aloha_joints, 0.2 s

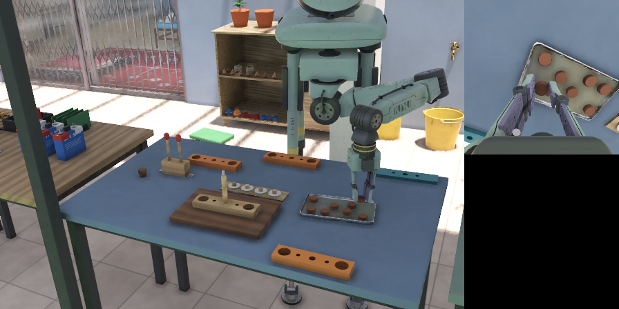R joints -80 107 83 121 -108 -87 -58, 612 120 64, 0 0 -100, 29 -96 0, 24. Torso joints 589. Base. Camera 1984 62 826, -88 -22 -42, -21 98 -6
[-1.403, 1.874, 1.452, 2.107, -1.893, -1.512, -1.010, 0.20, 0.589, 0.000, 0.000, 0.000]

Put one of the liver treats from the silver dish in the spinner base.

[-1.281, 1.888, 1.402, 2.082, -1.931, -1.555, -1.123, 0.18, 0.589, 0.000, 0.000, 0.000]
